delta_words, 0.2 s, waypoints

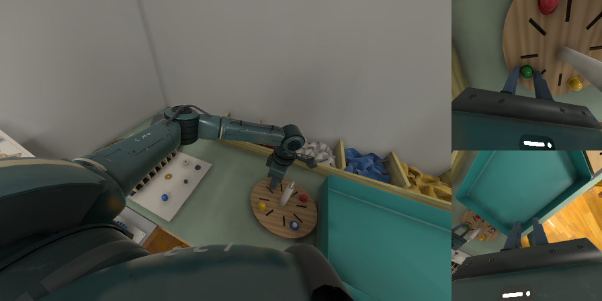R 466 229 59, -1 100 -1, 56 0 -83, 24. L 185 474 338, 0 100 0, -53 0 -85, 31. Base. Head 26 43. Camera 1330, 0 68 73, 100 0 0

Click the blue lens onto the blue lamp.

R right 0 L up 9 B500500500 E500499
